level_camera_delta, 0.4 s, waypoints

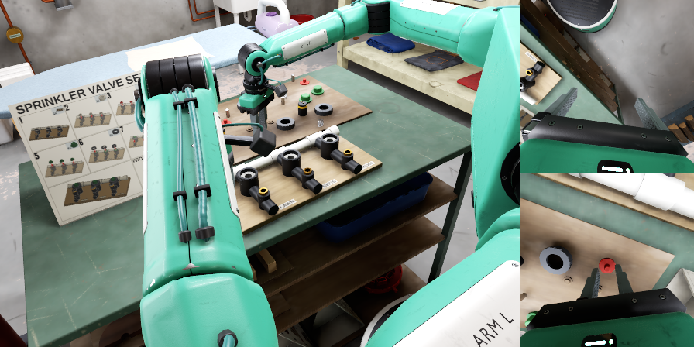R -50 583 985, -1 100 0, -52 0 -85, 30. L -105 389 401, 0 100 0, -37 0 -93, 110. Base. Camera 629, -5 61 79, 100 8 0

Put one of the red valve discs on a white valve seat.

R500515500500500500500 L500500500
